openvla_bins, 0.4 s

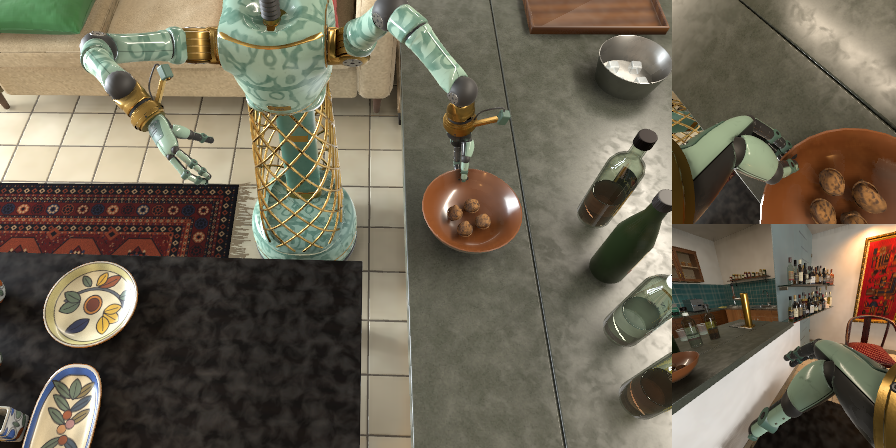R -243 -125 1035, 79 34 51, 6 79 -61, 81, tips 13 -10 103, 18 89 104, 3 90 105. L 270 -102 1167, 6 97 23, -9 24 -97, 0, tips 13 -32 104, 19 -44 105, 4 -45 105. Camera 1905, -3 -52 -85

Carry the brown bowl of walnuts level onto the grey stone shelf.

128 128 128 128 128 128 255 128 128 128 128 128 128 128 128 128 128 136 141 127 130 127 0 128 128 128 128 128 128 128 129 128
